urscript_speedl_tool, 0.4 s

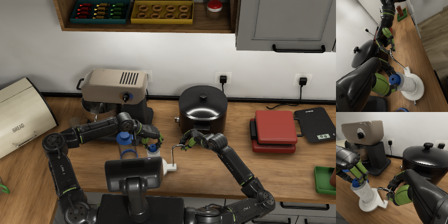R 5 1463 1127, -64 77 -3, -6 -1 100, 10, tips 15 34 125, 23 59 125, 7 59 125, -10 40 67, -21 39 60. L -134 1454 1119, -1 100 1, -95 0 -30, 24, tips 15 -27 124, 24 -66 125, 6 -67 125, -10 -42 56, -22 -42 51. Camera 1637, -3 74 67, 100 4 0

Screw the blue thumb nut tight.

speedl(in_tool([0.001, 0.000, 0.000, 0.00, 0.00, 0.00]), a=5) # right
rq_move(229) # right
set_thumb([0.000, 0.000, 0.000]) # right
set_index([0.000, 0.000, 0.000]) # right
set_middle([0.000, 0.000, 0.000]) # right
set_ring([0.000, 0.000, 0.000]) # right
set_little([0.000, 0.000, 0.000]) # right
speedl(in_tool([-0.001, 0.001, 0.000, 0.00, -0.01, 1.78]), a=5) # left
rq_move(231) # left
set_thumb([0.000, 0.000, 0.000]) # left
set_index([0.000, 0.000, 0.000]) # left
set_middle([0.000, 0.000, 0.000]) # left
set_ring([0.000, 0.000, 0.000]) # left
set_little([0.000, 0.000, 0.000]) # left
